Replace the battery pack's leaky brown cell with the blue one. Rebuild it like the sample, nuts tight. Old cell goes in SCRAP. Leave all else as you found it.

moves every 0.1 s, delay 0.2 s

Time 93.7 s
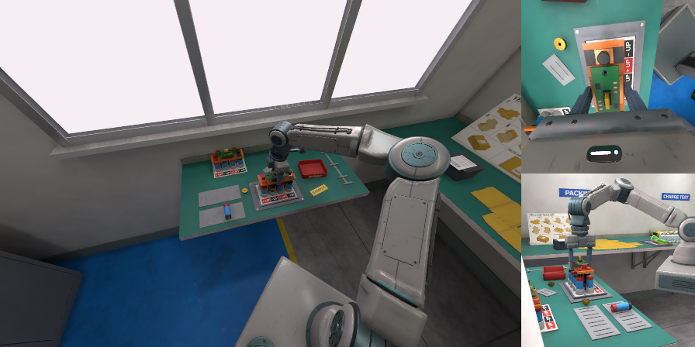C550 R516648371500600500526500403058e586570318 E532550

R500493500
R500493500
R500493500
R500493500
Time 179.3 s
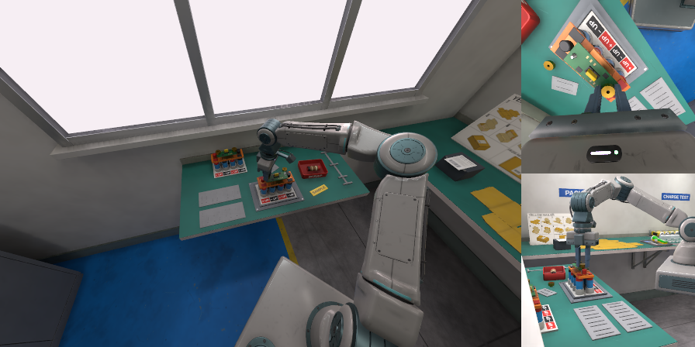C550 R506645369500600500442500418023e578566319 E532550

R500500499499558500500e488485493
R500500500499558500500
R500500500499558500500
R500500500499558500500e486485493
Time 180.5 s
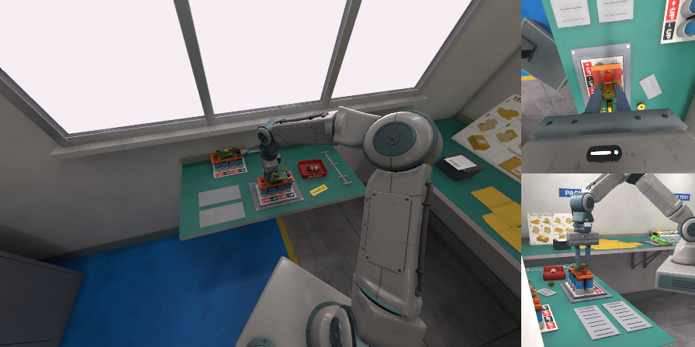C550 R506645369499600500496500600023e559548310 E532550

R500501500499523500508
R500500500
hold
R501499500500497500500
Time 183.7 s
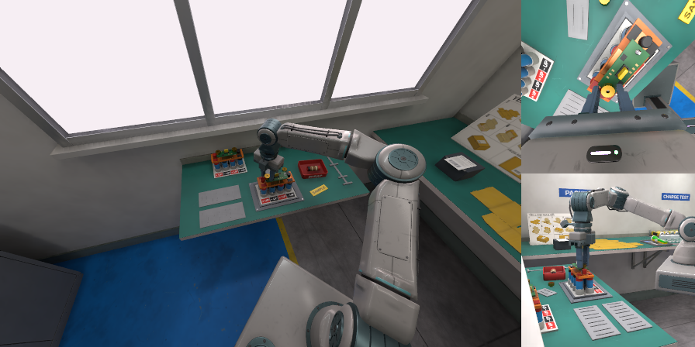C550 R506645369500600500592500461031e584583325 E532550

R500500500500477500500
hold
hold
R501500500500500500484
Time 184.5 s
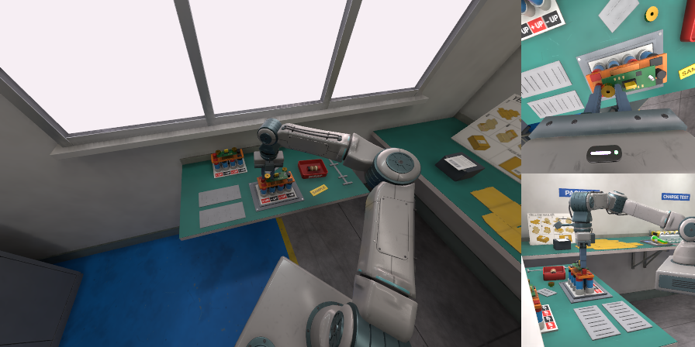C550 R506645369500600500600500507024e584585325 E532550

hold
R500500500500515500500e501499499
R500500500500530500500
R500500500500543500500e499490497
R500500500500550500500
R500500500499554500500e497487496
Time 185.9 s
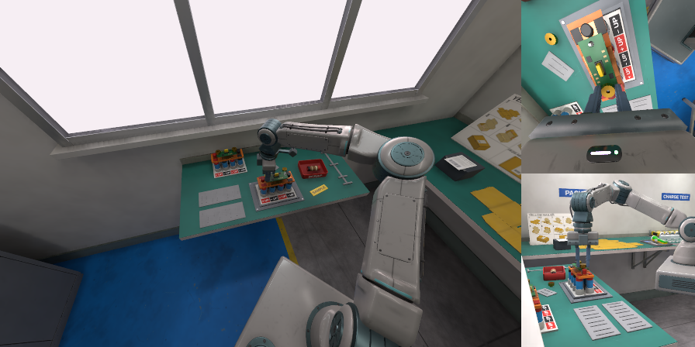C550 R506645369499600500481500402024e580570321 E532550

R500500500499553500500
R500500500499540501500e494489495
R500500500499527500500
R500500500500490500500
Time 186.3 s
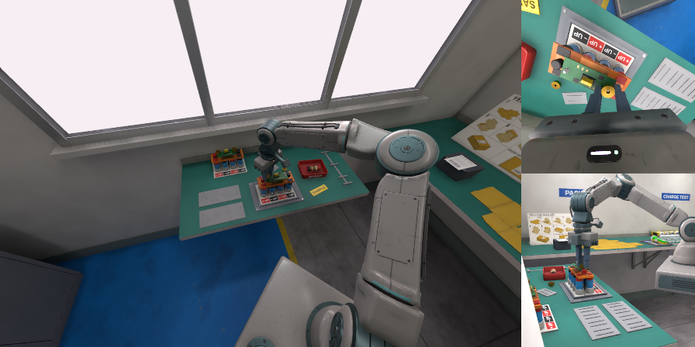C550 R506645369500600500420500440023e576564318 E532550

hold
hold
hold
hold
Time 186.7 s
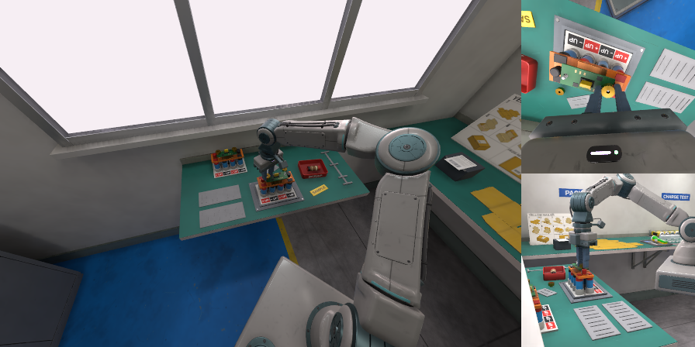C550 R506645369500600500422500438023e576565318 E532550

R500500500500508500490
R500500500500518500500
R500500500500524500500
R500500500500523500500e497495498
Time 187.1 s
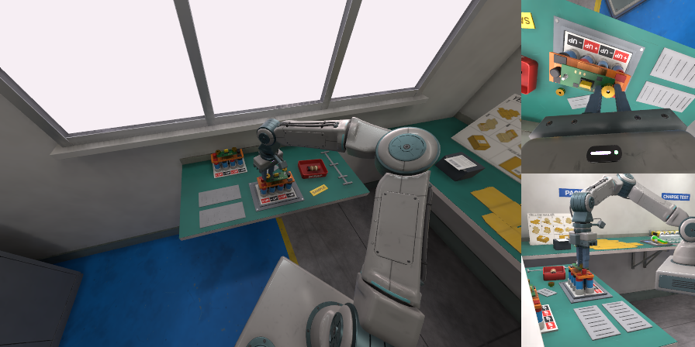C550 R506645369500600500416500446023e575564318 E532550

R500500500500516500500
hold
hold
hold
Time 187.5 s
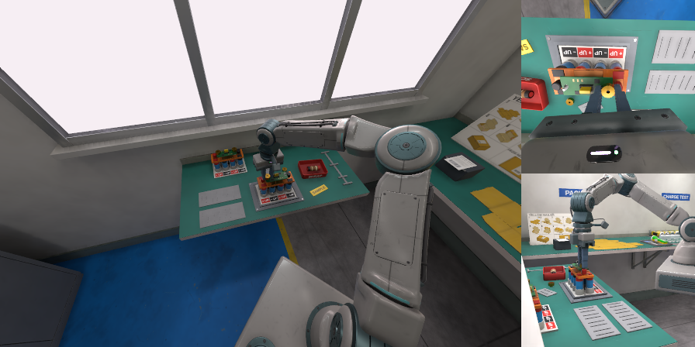C550 R506646369500600501406501465023e574562317 E532550

R500500500500502500510
R500500500500501500508
hold
hold
hold
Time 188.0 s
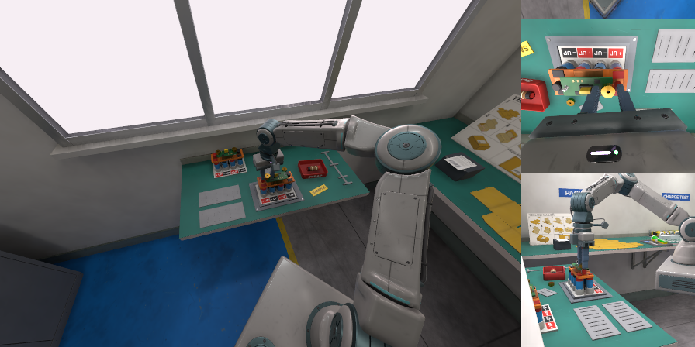C550 R506646369501600501406501466031e574562317 E532550

hold
R500490500
R501481501
R505478505500496500500
R510483512500491500500
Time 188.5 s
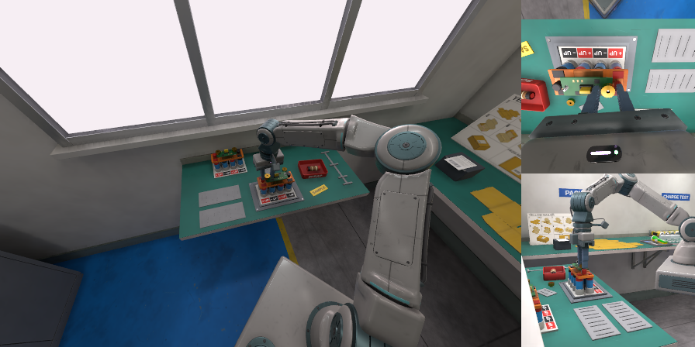C550 R506643369500600501406501466031e574561316 E532550

R518497524500481500500
R524510534500470500511e511528515
R528520539500462500500e512537518
R528525539500458500500e509539518
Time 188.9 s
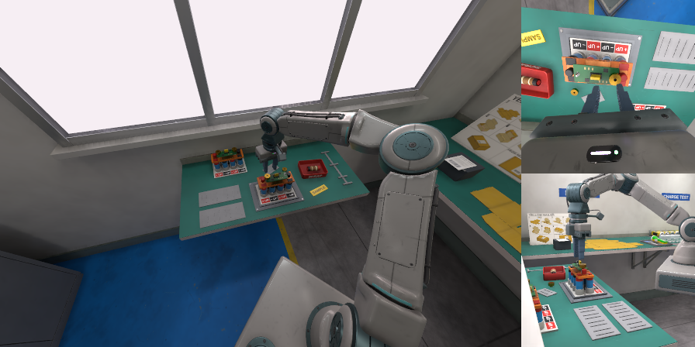C550 R512639376500600500414501449031e577565319 E532550

R527528537501456500500e506537516
R526530535501456500500e504537515
R523533531501461500500e501535513
R519533526501467500500e499532511
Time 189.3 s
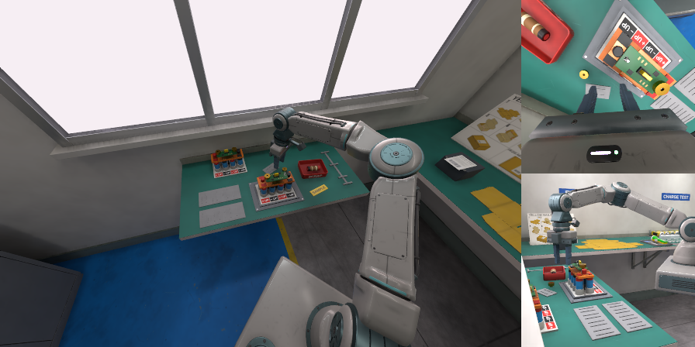C550 R523649392500600500458500409042e580581326 E532550

R512529517501476499500e498525508
R507522510501484499500
R503512504501492500500
R501505501
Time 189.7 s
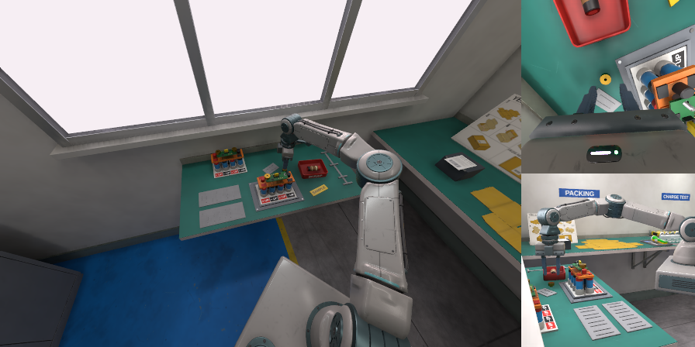C550 R529661401500600499499499400042e579592329 E532550

hold
hold
hold
hold
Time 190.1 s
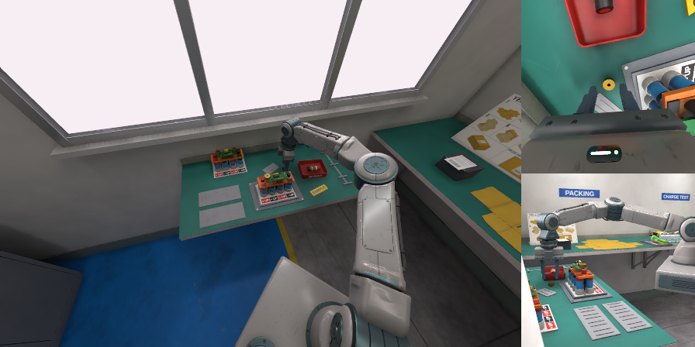C550 R530664402500600500504500400042e580593329 E532550

hold
R500507498
R500514497
R501517498
R501514499
R500509499
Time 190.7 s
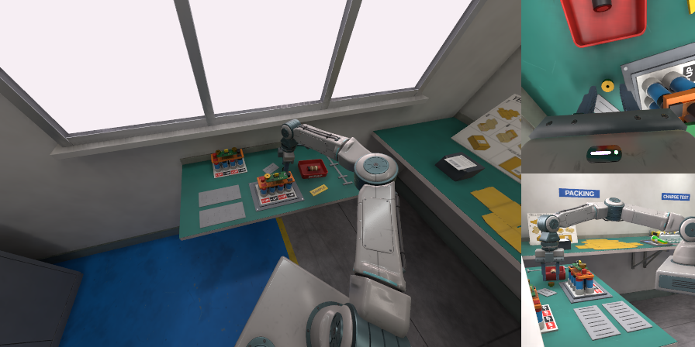C550 R530667401500600500504500400042e580595330 E532550

R500504500
hold
hold
R500500500500500500477
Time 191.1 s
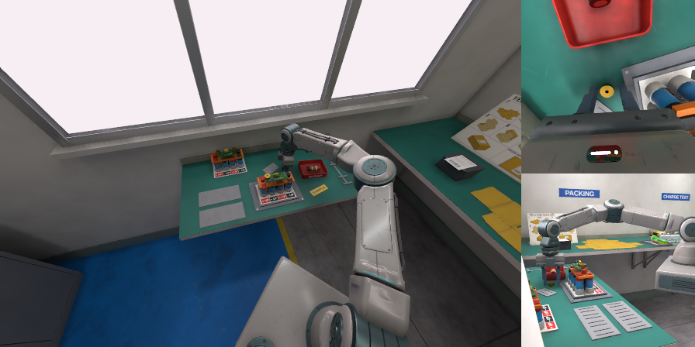C550 R530670401500600500504500400042e580596330 E532550

hold
hold
hold
hold
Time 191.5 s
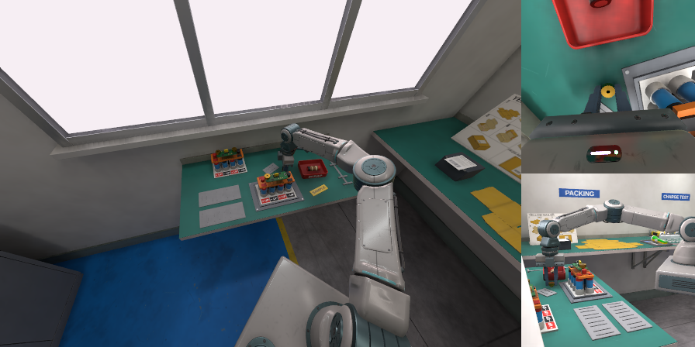C550 R530671401500600500504500400024e580596330 E532550

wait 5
R500490499500495500500
R500480497500488500500
R499471491501476500500e508486494
R498469485500465500500e512487492
R497470483500458500500e512488492
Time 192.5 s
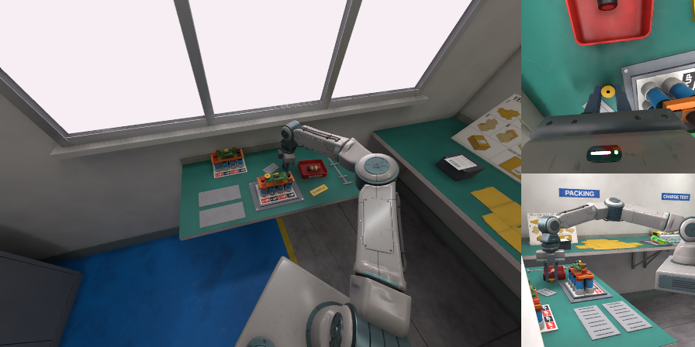C550 R530664400500600500521500402024e582592329 E532550

R498472482500455500500e512488492
R498474482500454500500e512488491
R498475482500454500500e511490492
R497476483500454500500e509492493
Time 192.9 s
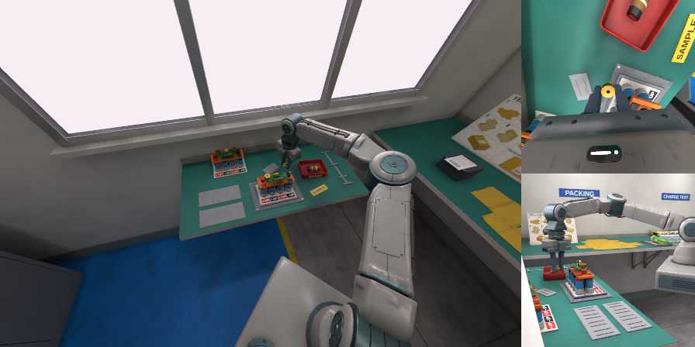C550 R529652392500600500575500433024e587587325 E532550

R497476483501453500500e510492492
R497476481500453501500e510493492
R497476479500454500500e511494492
R497476479500457500500e510495493
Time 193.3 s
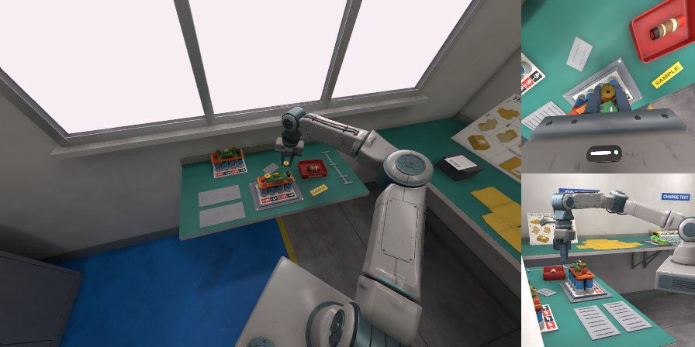C550 R528642385500600500600500494024e591583322 E532550

R497477479500461500500
R497484480500468500500
R498491484500477500500
R499497491500488500500
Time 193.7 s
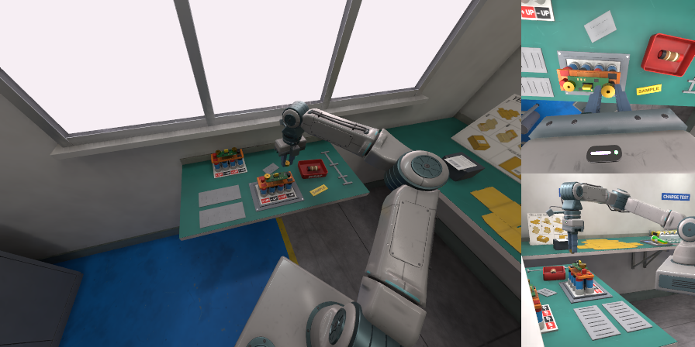C550 R526634376500600500588500548024e595581319 E532550

hold
hold
hold
hold
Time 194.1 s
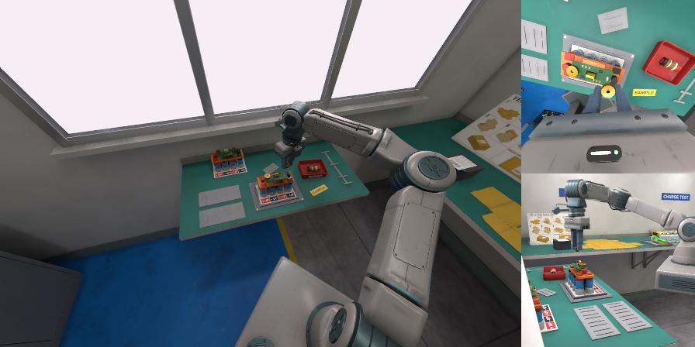C550 R526633374500600500582500557024e596581318 E532550

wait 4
R499508499
R498516499
R498520499e502512504
R499518500
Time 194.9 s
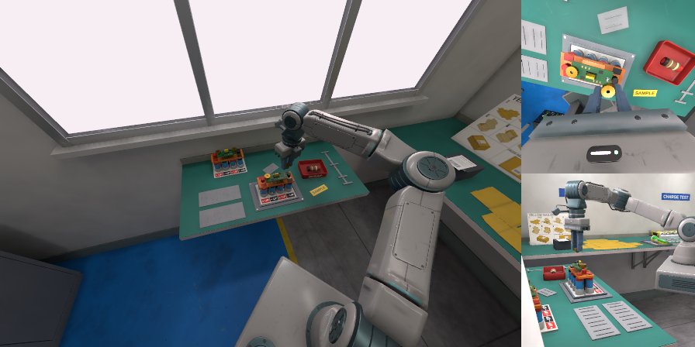C550 R526636374500600500582500557024e596582319 E532550

R500511500
R500504500
hold
hold
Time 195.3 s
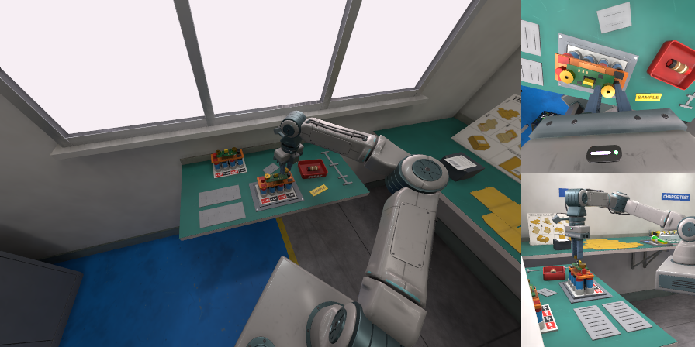C550 R526641374500600500582500557024e596585320 E532550

hold
R500502500
R500504500
R500506500
R500506500
R500506499
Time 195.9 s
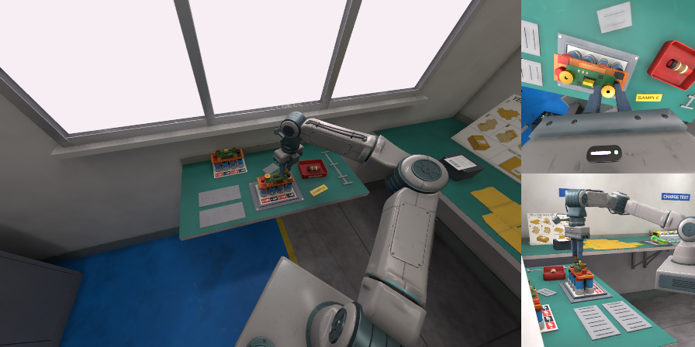C550 R526642374500600500582500557024e596586320 E532550

R500506500
R500504500
R500500500
hold
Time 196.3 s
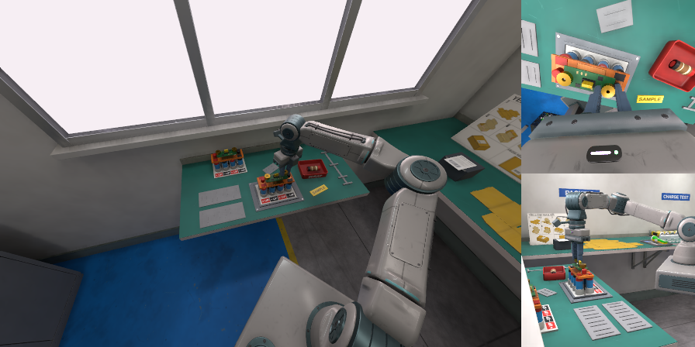C550 R526645374500600500582500557024e596586320 E532550

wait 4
R500500500500502500490
R500500500500514500500
R500500500499529500500
R499500500499543500500e498492498
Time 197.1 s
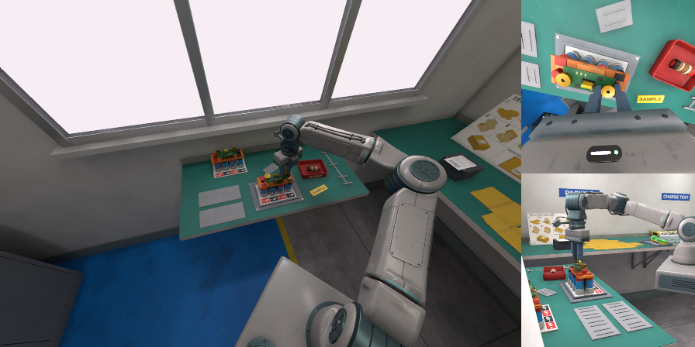C550 R526645374500600500586500551024e596586320 E532550

R499500500499552500500
R499500500499557501500
R499500500499558500500e496485496
R500500500499558500500
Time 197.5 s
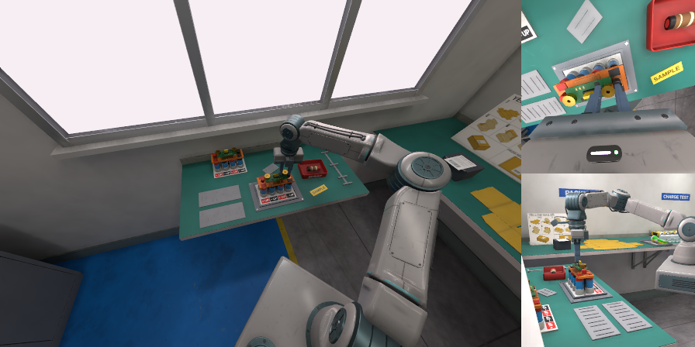C550 R526645374500600500599500484024e595580319 E532550

R500500500499558500500e495486496
R500500500500558500500
R500500500500558500500e493484495
R500500500499557500500
